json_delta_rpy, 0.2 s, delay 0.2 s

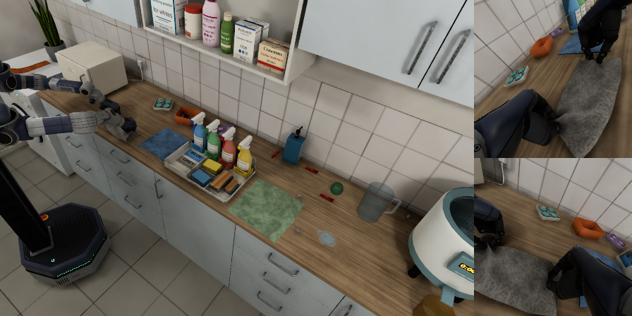R 571 -16 48, -5 23 -97, 97 26 1, 0, tips 13 39 124, 16 54 125, 7 45 63, -10 43 56, -22 42 51. L 544 162 20, -4 -18 -98, -96 28 -1, 0, tips 17 -37 122, 16 -58 124, 7 -45 62, -10 -43 56, -22 -42 51. Base. Camera 334 -1471 1197, 41 58 -70, 85 -52 7

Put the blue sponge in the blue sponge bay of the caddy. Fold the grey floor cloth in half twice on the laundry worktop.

{"left": {"position": {"x": -4.3, "y": -1.0, "z": 12.9}, "rotation": {"roll": 0.0, "pitch": 0.0, "yaw": 1.4}, "thumb": {"thumb_x": 0.8, "thumb_y": -1.4, "thumb_z": 0.1}, "index": {"index_x": 0.6, "index_y": 1.0, "index_z": -0.4}}}
